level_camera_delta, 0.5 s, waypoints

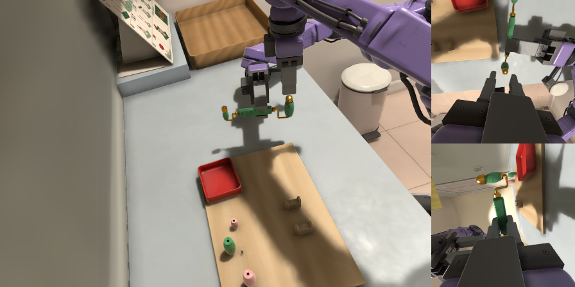R 23 495 578, -3 4 -100, -3 100 4, 19. L 86 420 566, 0 100 0, 8 0 100, 31. Base. Camera 604, -13 71 69, 98 18 0

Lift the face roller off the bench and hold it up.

R498499496497504497481 L500514500500500500500 B500500500
